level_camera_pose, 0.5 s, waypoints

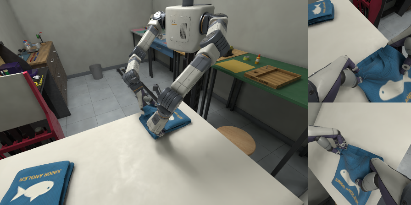R -7 500 639, 89 44 -10, -41 72 -56, 2, tips 15 39 124, 21 56 125, 5 56 125, -12 50 122, -28 52 110. L 5 508 514, 29 83 47, 85 -45 27, 0, tips 9 -39 125, 17 -51 126, 5 -54 127, -13 -47 122, -28 -49 109. Base. Camera 1362, -3 58 81, 100 5 0
R498625410589544490459572444002t500500500i500500500m500500500r500500500l500500500 L501627378529583547585455527000t500500500i500500500m500500500r500500500l500500500 B500500500

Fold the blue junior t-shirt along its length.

R498625410589544490459572444000t502515494i499491497m500496498r500501500l500502500 Lt509474490i502516494m500510495
